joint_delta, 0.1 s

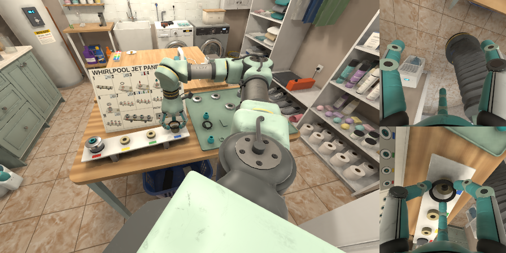R joints 86 82 -87 117 -126 108 53, 369 -446 97, 0 0 -100, -60 80 0, 47, tips 0 -32 146, 27 16 146, -27 16 146. L joints 110 25 -91 95 -110 117 -58, 483 88 262, 0 0 -100, 0 -100 0, 142, tips 0 82 147, 71 -41 147, -71 -41 147. Torso joints 381. Base. Head -59 45. Camera 67 -72 558, 36 -61 -71, -86 -51 0

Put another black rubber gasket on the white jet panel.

R498501499504501496504485t500514496i484491494m516490494 B500500500
